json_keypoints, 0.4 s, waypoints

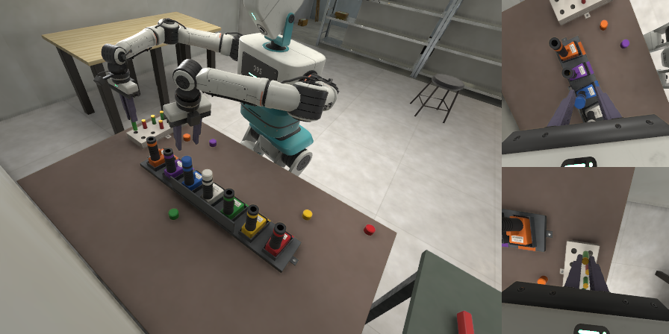R 566 -291 122, 0 0 -100, 24 -97 0, 16. L 501 77 211, 0 -20 -98, -100 2 0, 50. Base. Camera 779 674 747, -50 -51 -70, -77 63 9
{"right": {"points": [565.4, -291.9, 241.5, 561.3, -273.8, 121.6, 570.0, -309.2, 121.5]}, "left": {"points": [501.7, 100.7, 328.9, 466.3, 77.5, 211.2, 536.6, 75.8, 211.4]}, "base": [0.0, 0.0, 0.000]}

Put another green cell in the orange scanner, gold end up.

{"right": {"points": [567.4, -178.2, 314.3, 565.3, -168.8, 194.3, 570.1, -188.2, 194.4]}, "left": {"points": [402.8, 15.8, 342.1, 366.0, -40.3, 236.6, 436.4, -41.8, 236.3]}}
